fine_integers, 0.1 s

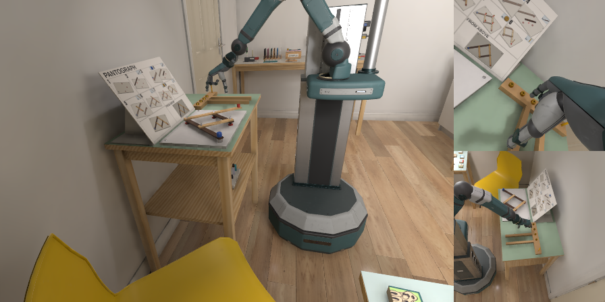R 68 -557 884, 3 -6 -100, -6 -100 6, 63, tips 15 -7 124, 15 98 125, 6 43 74. Base. Camera 1284 -164 1174, -85 -25 -46, -25 97 -7
6771,-55690,88414,30781,-923,538,6261,1531,-686,12415,1505,9819,12548,602,4331,7440,0,0,0

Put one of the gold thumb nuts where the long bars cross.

9024,-59428,88133,31035,-56,312,4678,1530,639,12441,1508,8669,12562,604,4329,7430,4,0,-2
